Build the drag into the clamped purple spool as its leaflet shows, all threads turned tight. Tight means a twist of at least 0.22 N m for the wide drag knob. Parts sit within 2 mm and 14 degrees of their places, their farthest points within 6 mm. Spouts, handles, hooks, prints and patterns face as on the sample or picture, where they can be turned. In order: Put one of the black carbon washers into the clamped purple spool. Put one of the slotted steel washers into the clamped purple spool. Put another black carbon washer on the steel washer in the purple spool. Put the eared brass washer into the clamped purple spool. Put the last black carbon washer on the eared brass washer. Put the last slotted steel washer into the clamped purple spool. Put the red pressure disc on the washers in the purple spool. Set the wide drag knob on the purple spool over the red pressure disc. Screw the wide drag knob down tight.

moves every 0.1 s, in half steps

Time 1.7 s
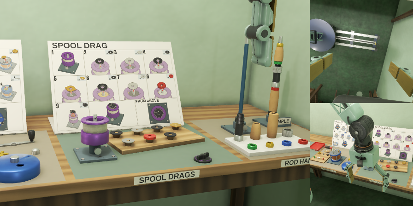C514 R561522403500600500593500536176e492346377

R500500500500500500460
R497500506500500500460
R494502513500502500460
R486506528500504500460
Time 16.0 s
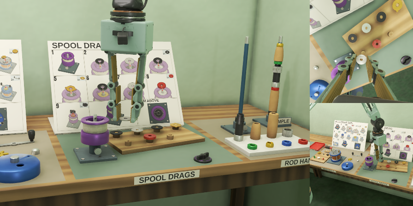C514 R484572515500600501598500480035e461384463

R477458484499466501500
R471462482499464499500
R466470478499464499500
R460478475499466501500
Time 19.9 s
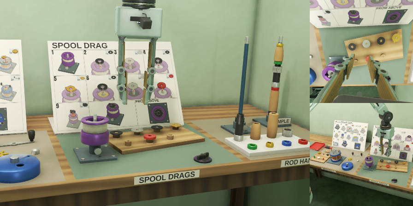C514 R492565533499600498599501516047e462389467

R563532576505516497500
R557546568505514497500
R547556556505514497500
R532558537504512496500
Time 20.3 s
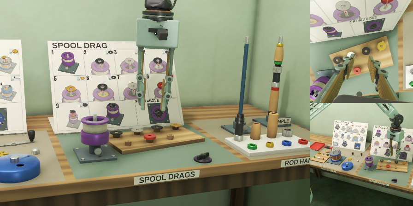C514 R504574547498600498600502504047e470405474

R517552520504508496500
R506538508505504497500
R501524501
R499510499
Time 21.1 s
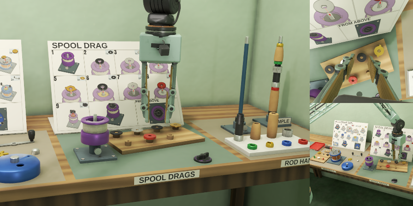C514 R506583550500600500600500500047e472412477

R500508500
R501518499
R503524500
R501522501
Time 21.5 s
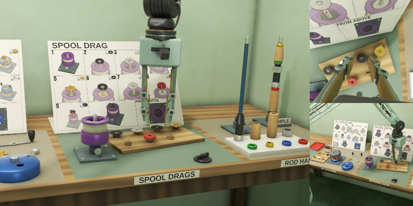C514 R506586550500600500600500500047e472414478

R499514501
R500508500
R500504500
R500502500
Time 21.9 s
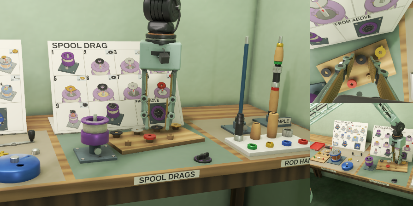C514 R506588550500600500600500500047e473416479

R500500500500500500482
hold
R500500500
hold
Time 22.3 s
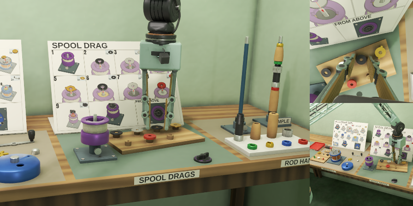C514 R506588550500600500600500500035e473416479

hold
hold
R500498500500500500492
R500490500
R499476499
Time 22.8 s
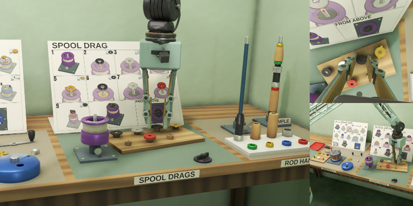C514 R506587550500600500600500500035e472415479

R492452490
R485432481
R467426462
R453432447
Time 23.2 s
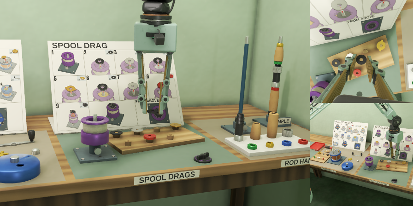C514 R501573544501600502600499500035e469402473

R443446432496500502500
R437458427
R434472424
R431480422
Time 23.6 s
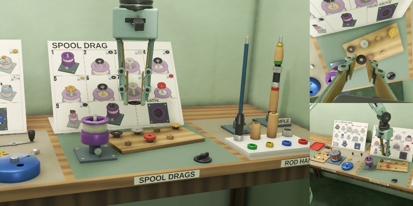C514 R488565528501600502600499500035e461385465

R431486419
R431490422
R434496424
R438500428
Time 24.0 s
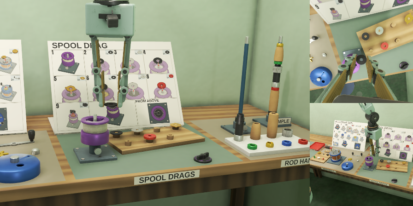C514 R473563511501600502600499500035e453375459

R450504442
R461508454
R476512473
R488512486
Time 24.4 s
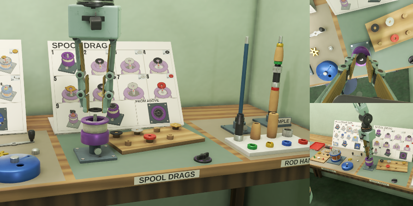C514 R466564503500600500600500500035e449372457

R497508497
R500504500
hold
hold
hold
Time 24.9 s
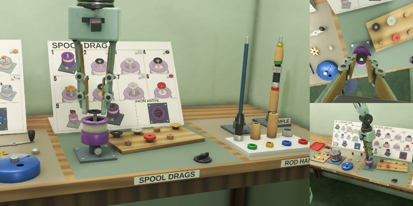C514 R466565502500600500600500500035e449373458

R500502500
R500504500
R500508500
R500510500
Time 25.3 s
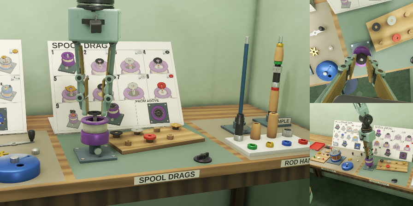C514 R466566502500600500600500500035e450373458

R500512500
R500510500
R500508500
R500508500500500500512
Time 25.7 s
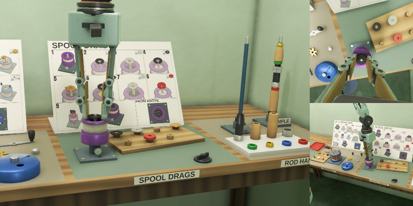C514 R466568502500600500600500500035e450375460

hold
hold
hold
hold
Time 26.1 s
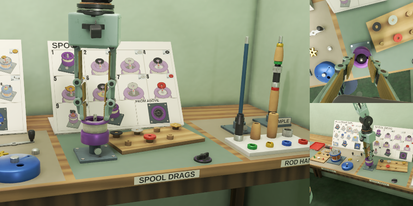C514 R466569503500600500600500500047e450375460

hold
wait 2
R500490500
R504480504
R519474517
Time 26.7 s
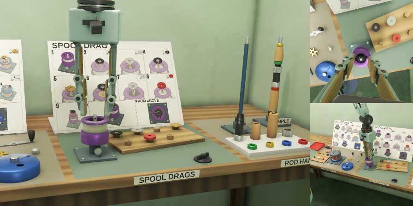C514 R466566503500600500600500500047e450374459

R536476535
R552484552
R563494565
R569504570
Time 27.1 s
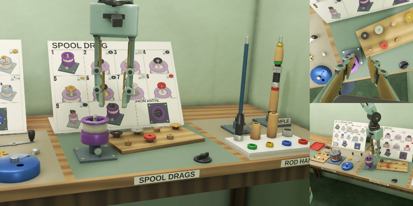C514 R478563515499600499600501500047e455376459

R570504571
R569504570
R570508571
R570510571
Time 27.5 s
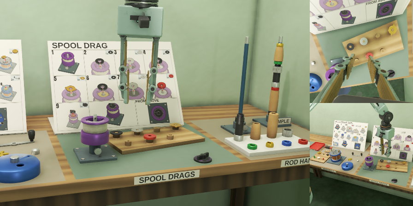C514 R493564531499600498600501500047e463386464

R569512570
R569516570
R570520569
R567526569
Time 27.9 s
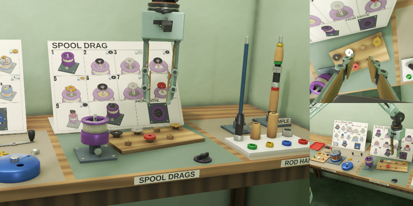C514 R508567546498600498600502500047e470399470

R564534566
R557544556
R546550547
R530550532
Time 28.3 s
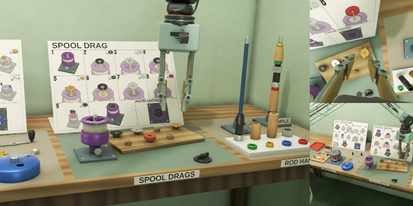C514 R519577557498600498600502500047e477416477

R518546519
R506534508
R500522503
R497510500
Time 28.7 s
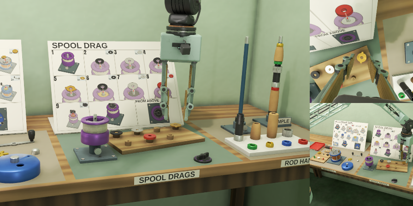C514 R521583559499600499600501500047e479423479

R500502500
hold
R500500500
R500502500
R500508500
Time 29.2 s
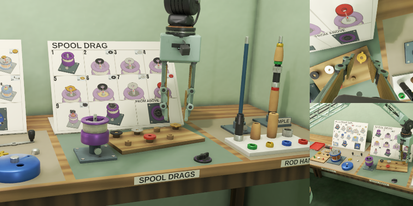C514 R521583559500600500600500500047e479423479

R500516500
R500522497
R501522499
R500516500
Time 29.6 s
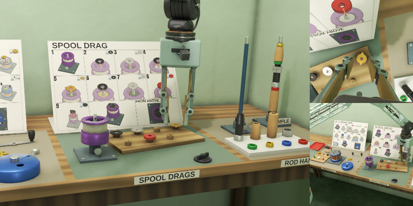C514 R521587558500600500600500500047e480425480

R499510501
hold
R500502500
hold
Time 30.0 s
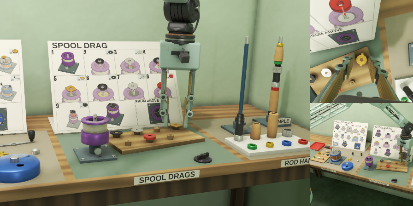C514 R521589558500600500600500500047e480426480

R500500500500500500482
hold
hold
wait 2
R500500500500500500492
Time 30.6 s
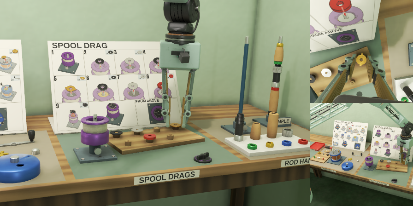C514 R521589558500600500600500500035e480426480

R500494500500502500500
R499482499
R495464493500510500500
R486444485500520500500
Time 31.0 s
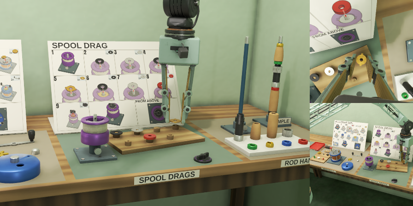C514 R520583558500600500600500494035e479423479

R472432472500528500500
R457436458499534501500
R448448448496538502500
R443458441496538502500
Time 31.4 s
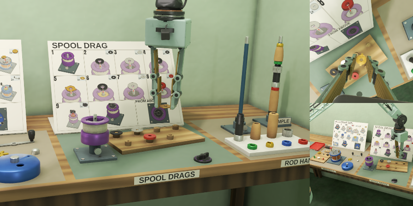C514 R510571548501600502595499469035e473405473

R439468437496538502500
R437474435496538504500
R434480436496538504500
R433484434496538504500
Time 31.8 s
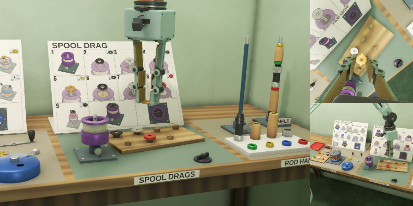C514 R497565534501600502582500443035e466390466

R436488434496538502500
R436492434496538502500
R433494434496538504500
R433494434497538503500
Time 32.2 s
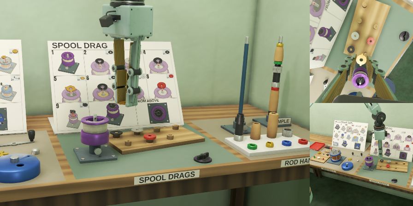C514 R482563520501600502562501422035e458380461

R436498434497538503500
R436498434496538502500
R442502439495532503500
R451504450496522504500
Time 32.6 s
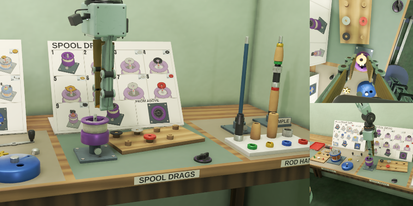C514 R469563506501600501540501408035e451373457

R467510468497514503500
R482514481
R493512493
R499506499499500501500
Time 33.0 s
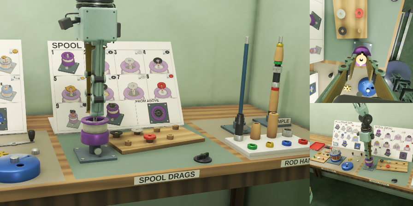C514 R465565502500600500536500407035e449372458

hold
hold
hold
R500502500
R500504500
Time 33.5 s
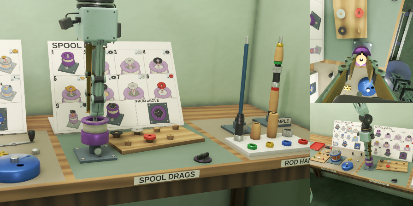C514 R465565502500600500536500407035e449373458

R501508501
R501510501
R500512500
R499510499
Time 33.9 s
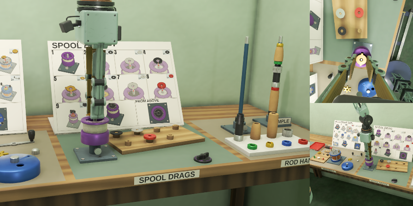C514 R466567503500600500536500407035e450374459

R500510500500500500512
R500506500
hold
R500500500
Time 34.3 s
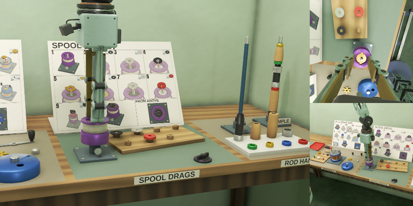C514 R466569502500600500536500407047e450375460

hold
hold
hold
R500490500
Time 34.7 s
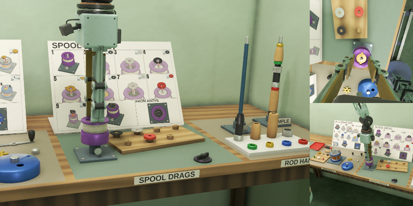C514 R466569502500600500536500407047e450375460

R502480504
R508472524500502500500
R518474549
R526486572500502500500
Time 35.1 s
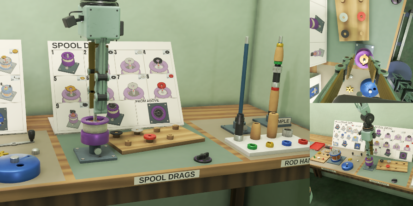C514 R467564508500600500535500406047e450373458

R533502586500504500500
R533522589
R531538582501502499500
R525554565504502498500
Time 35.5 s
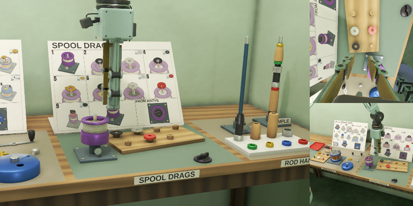C514 R474567526500600498533498406047e453384467

R517566544504502498500
R510564525504502498500
R503554511
R500536503
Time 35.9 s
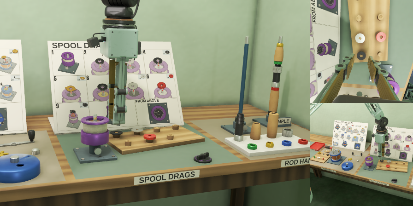C514 R477580533499600498532498405047e456396475

R500520500
R500508500
R500504497
hold
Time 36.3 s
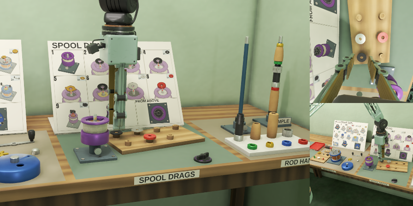C514 R477583533500600500532500405047e456398475

hold
R500508500
R500518500
R499524501
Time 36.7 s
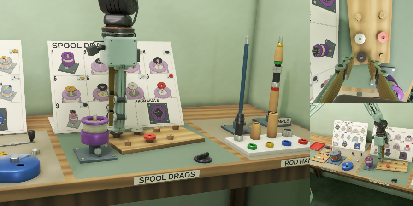C514 R477584533500600500532500405047e456399476

R500522500
R500514500
R500508500
hold
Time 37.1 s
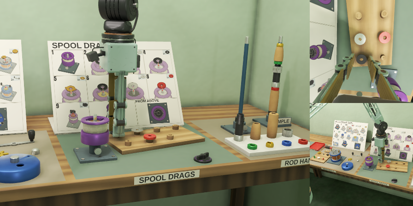C514 R477588533500600500532500405047e457401478

hold
R500500500500502500482
hold
hold
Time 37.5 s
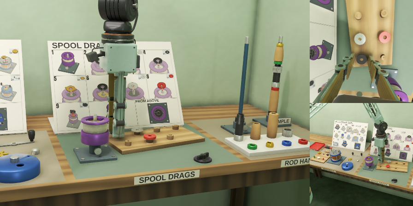C514 R477588533500600500531500405044e457402478

hold
hold
hold
R500498500500500500492
R500490500
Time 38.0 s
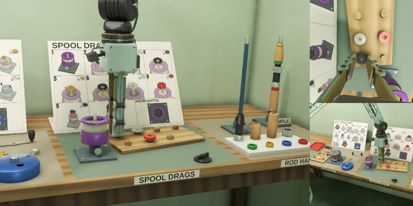C514 R477588533500600500531500405035e457401478

R501476499
R498454496
R497434489
R490422475
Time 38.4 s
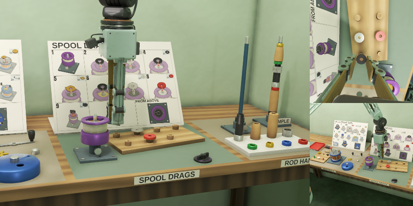C514 R476577531500600501531500405035e455394473

R484418458
R475430438
R470450422
R469474418
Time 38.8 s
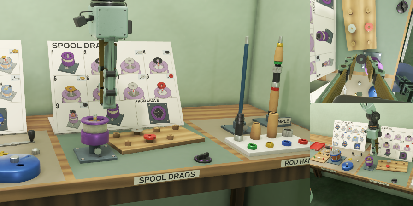C514 R471563517501600502531502405035e451378462

R470488419
R475502432
R480508447
R489512471
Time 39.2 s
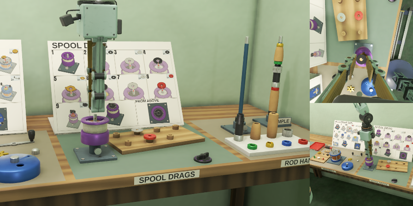C514 R466564503500600501531501405035e449372457

R494512486
R498510496
hold
hold
hold
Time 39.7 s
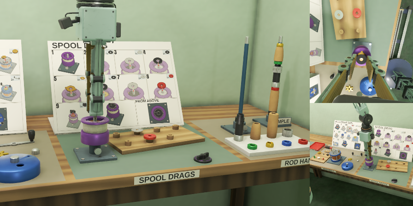C514 R465565502500600500531500405035e449373458

R500502500
R500504500
R500508500
R500510500
